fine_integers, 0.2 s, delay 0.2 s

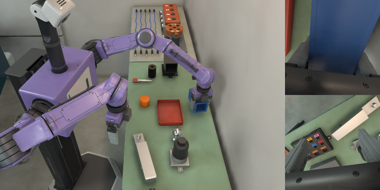R 387 -176 306, 0 0 -100, 0 100 0, 94. L 647 276 66, 0 2 -100, 90 45 1, 67. Base. Camera 651 -710 1044, -22 69 -69, 95 30 -1
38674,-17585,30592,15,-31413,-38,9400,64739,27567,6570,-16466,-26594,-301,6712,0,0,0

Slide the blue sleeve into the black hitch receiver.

38592,-17573,30607,14,-31428,-31,9400,55582,34557,8039,-17787,-25084,-762,5709,-11,0,3
